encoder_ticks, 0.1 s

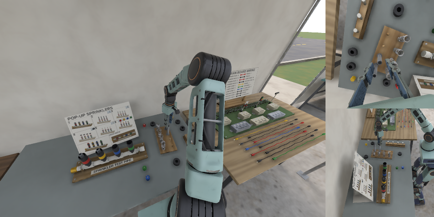R joints 32 39 23 97 -19 48 -31, 534 -133 151, 1 1 -100, -50 87 0, 42. Torso joints 406. Base. Camera 1 106 754, 74 -27 -62, -34 -94 0
2409,2491,2306,3151,1837,2589,1696,42,406,0,0,2048

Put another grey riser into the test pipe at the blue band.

2407,2495,2304,3151,1835,2584,1697,42,406,0,0,2048
